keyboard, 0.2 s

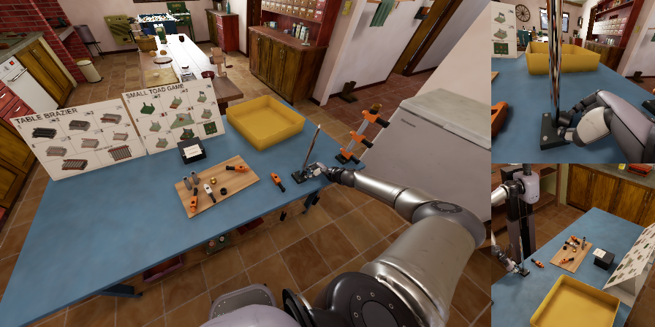R 285 615 479, -65 75 12, 18 0 98, 14, tips 13 20 104, 13 57 105, 6 37 55, -8 34 50. Base. Head -15 49. Camera 658, 0 75 66, 100 0 0

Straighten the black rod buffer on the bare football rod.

> d7 r17 s1 k1 l2 x14 middle 0 0 -1 ring 0 0 -1
